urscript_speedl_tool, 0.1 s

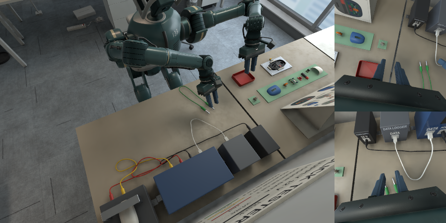R 222 699 443, 33 83 -46, -81 0 -59, 27. L 406 631 594, 19 90 -38, -90 0 -44, 27. Base. Camera 813, 0 87 49, 100 0 0

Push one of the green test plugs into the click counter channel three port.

speedl(in_tool([-0.209, -0.080, -0.104, 0.17, 0.06, -0.20]), a=5) # right
rq_move(193) # right
speedl(in_tool([0.000, 0.000, 0.000, 0.00, 0.00, 0.00]), a=5) # left
rq_move(193) # left
set_base([0.000, 0.000, 0.00])
